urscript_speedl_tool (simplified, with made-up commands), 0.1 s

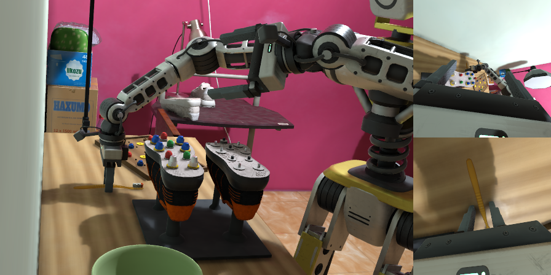R -202 558 1322, -1 100 0, -26 0 96, 32. L 45 140 940, -81 32 49, 10 -75 66, 110. Base. Camera 1350, 3 28 96, 99 -12 0

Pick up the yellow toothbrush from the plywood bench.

right: speedl(in_tool([0.000, 0.000, 0.000, 0.00, 0.00, 0.00]), a=5)
right: rq_move(255)
left: speedl(in_tool([0.000, 0.000, -0.004, 0.00, 0.00, 0.00]), a=5)
left: rq_move(93)
set_base([0.000, 0.000, 0.00])
